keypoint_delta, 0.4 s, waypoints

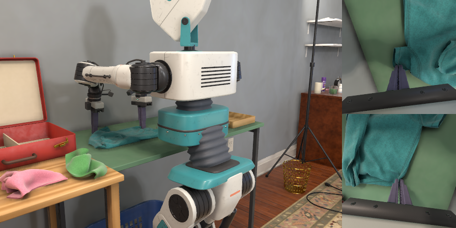R -157 405 1612, 4 100 -5, -68 6 73, 6. L -396 405 1505, -6 100 7, 59 10 -80, 2. Base. Camera 421, 0 20 98, 100 0 0

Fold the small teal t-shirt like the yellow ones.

R500504500506500496500501503 L503492496485499515490497508 B500500500
